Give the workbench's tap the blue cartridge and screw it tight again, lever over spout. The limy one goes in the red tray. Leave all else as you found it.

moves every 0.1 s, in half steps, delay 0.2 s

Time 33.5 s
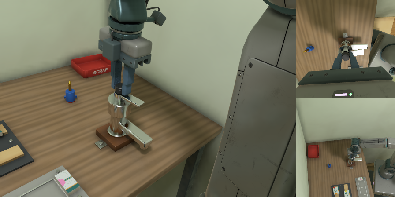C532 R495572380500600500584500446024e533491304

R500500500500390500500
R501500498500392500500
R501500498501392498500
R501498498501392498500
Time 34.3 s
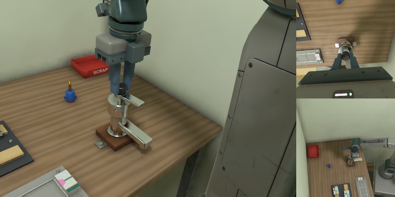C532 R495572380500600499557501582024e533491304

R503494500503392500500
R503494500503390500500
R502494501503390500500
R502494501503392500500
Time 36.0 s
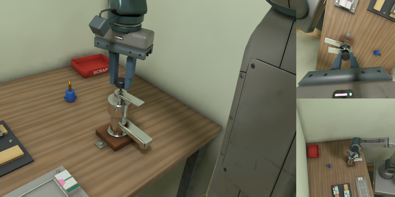C532 R493567382500600500409500542024e532491306

R435574555500580500500
R441590550502582501500
R456600539502584501500
R468604530502580501500
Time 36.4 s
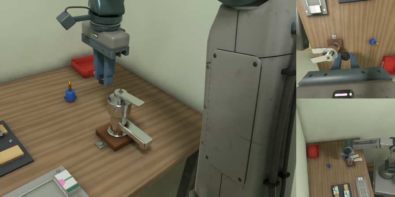C532 R481578392500600499441501581024e523494321

R481596518500568503500
R491582508500550500500
R497562503500528500500
R499546502
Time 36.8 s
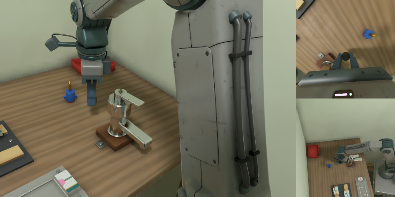C532 R475598398500600500489500599024e515499331

R502526501
R500516500
hold
hold
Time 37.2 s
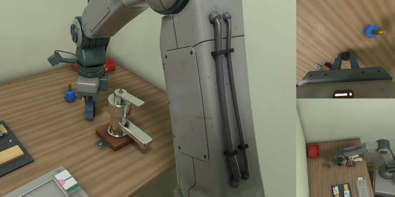C532 R475606398500600500497500600024e513501334

R500502500500500500515
hold
hold
hold
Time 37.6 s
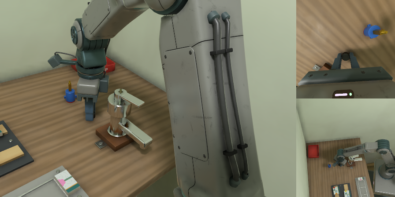C532 R475607398500600500497500600039e513501334

R500498500
R500486500
R501466498500502500500
R507436495500512500500
R510412490500524500505
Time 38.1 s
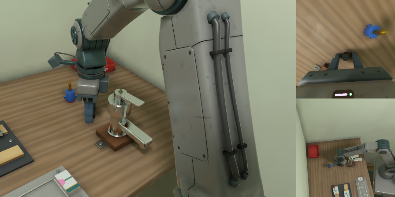C532 R475605398500600500497500600039e514500333

R519396482500536500500
R530396473500546500500
R543402463500552500500
R555412454499554502500
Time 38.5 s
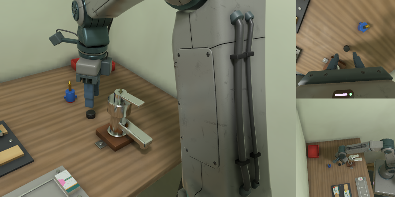C532 R477587395500600500516500599044e520495323

R560430448499552502500
R561452449500550500500
R551484456498542499500
R539510467498532499500
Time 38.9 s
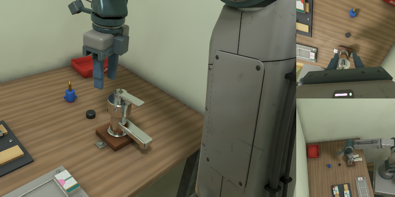C532 R488571386499600501551500586044e530491308

R522532482498518499500
R508540493
R500536500
R499524502500500500500
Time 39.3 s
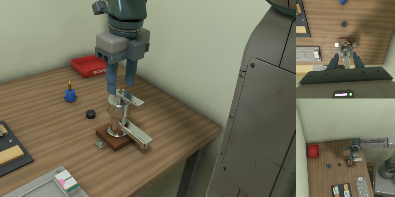C532 R495573380500600500567500574044e533491304

hold
R500502500
hold
hold
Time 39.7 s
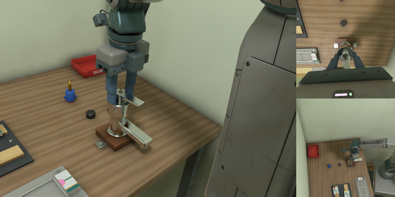C532 R495577380500600500567500574044e533491305

R499500502500492500500
R499498502499486502460
R499498502499488502460
R500498500500496500472
R500500500
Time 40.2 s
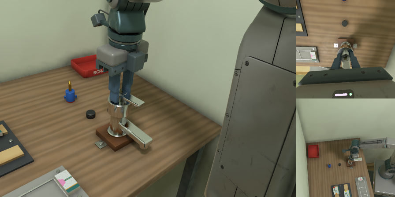C532 R495577380499600500562501579028e533491305

R500498500
R500486500
R500472500
R500458500
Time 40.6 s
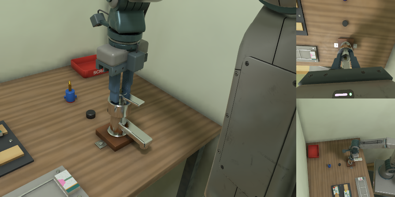C532 R495577380500600500562500579027e533491305

R504454501500498500500
R519460502503492503500
R539476506505484507500
R564510510507474511500
